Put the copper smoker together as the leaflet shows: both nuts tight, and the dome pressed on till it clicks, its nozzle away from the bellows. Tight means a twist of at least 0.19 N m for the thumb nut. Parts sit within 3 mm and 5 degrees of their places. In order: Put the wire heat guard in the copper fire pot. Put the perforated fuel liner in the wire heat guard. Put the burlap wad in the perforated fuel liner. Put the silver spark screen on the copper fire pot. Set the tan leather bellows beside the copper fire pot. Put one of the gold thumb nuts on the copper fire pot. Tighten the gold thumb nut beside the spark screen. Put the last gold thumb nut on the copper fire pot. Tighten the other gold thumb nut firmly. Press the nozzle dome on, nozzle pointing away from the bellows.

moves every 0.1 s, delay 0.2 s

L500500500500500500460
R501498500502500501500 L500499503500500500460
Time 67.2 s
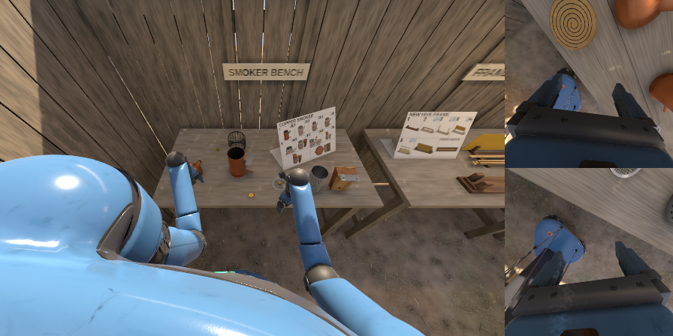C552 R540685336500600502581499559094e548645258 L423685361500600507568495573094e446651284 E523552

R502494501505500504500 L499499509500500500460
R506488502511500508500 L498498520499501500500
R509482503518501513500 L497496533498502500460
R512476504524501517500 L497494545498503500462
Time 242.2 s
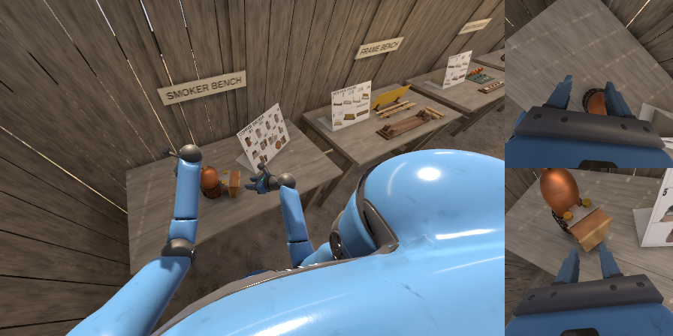C552 R493678363434564540552500585038e542654262 L412659364450578537554494584059e443640267 E475552

L476506488504507512500
L486504492503504508500
L494502496
L498500499
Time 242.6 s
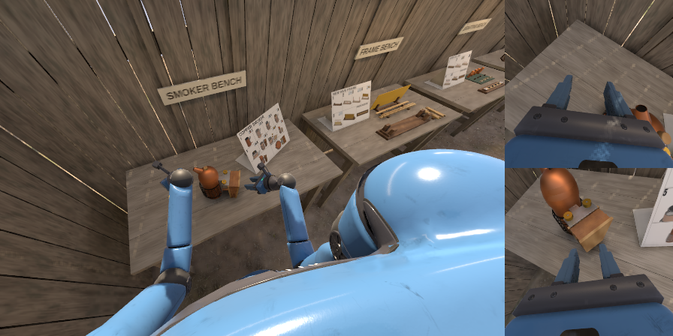C552 R493678363434564540552500585038e542654262 L400662358441565548563500577059e441647254 E475552

hold
hold
hold
hold
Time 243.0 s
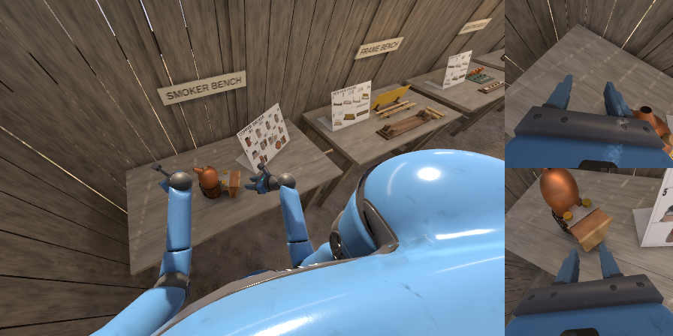C552 R493678363434564540552500585038e542654261 L400662358441564548563500577059e441647253 E475552

hold
hold
hold
hold
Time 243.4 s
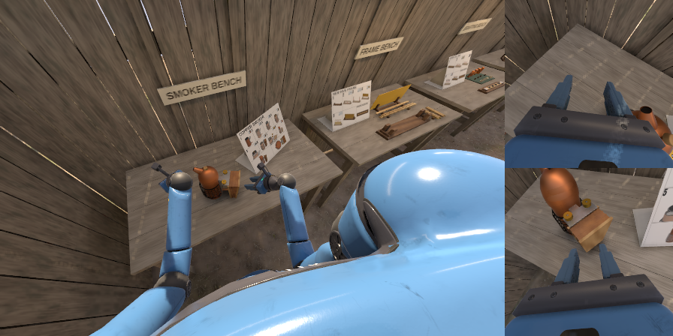C552 R493678363434564540552500585038e542654262 L400662358441564548563500577059e441647253 E475552

done
